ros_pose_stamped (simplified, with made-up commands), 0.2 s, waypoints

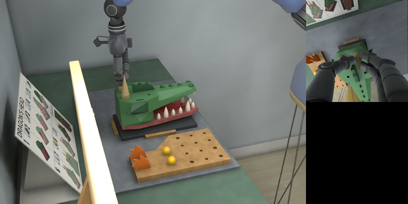R 839 -164 216, 0 -1 -100, -19 -98 1, 12, tips 0 -17 177, 15 17 178, -15 17 179. Base. Camera 870 1090 809, -10 -87 -49, -99 13 -3
pose: {position: {x: 0.8388, y: -0.1644, z: 0.2162}, orientation: {x: 0.995, y: -0.096, z: 0.001, w: 0.003}}
gripper: {position: 0.0116}
thumb: {thumb_x: 0.0000, thumb_y: -0.0172, thumb_z: 0.1766}
index: {index_x: 0.0152, index_y: 0.0170, index_z: 0.1779}
middle: {middle_x: -0.0152, middle_y: 0.0167, middle_z: 0.1786}
base: {forward: 0.0000, left: 0.0000, turn_left: 0.000}

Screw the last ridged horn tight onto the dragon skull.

pose: {position: {x: 0.8390, y: -0.1636, z: 0.2166}, orientation: {x: 0.995, y: -0.100, z: 0.000, w: 0.003}}
gripper: {position: 0.0052}
thumb: {thumb_x: 0.0000, thumb_y: -0.0122, thumb_z: 0.1766}
index: {index_x: 0.0152, index_y: 0.0125, index_z: 0.1779}
middle: {middle_x: -0.0152, middle_y: 0.0169, middle_z: 0.1776}
